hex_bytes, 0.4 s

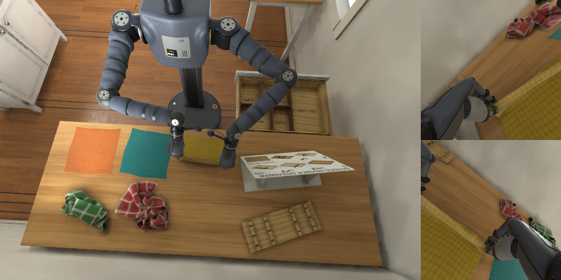R -137 977 237, 0 100 -3, -14 -3 -99, 0, tips 14 39 126, 20 51 126, 4 50 126, -12 47 122, -28 49 110. L 76 989 188, -1 100 -3, 21 3 98, 0, tips 16 -38 125, 23 -50 126, 3 -47 125, -13 -47 122, -28 -49 109. Base. Camera 1202, 1 95 30, 100 -1 0

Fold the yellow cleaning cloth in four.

8027647FF7F780C881FFF8057E980D8008008007FA80E8028008008008008008007F59037CA7F88127C5FFF800800800800800800800800800800800800800800800800800800
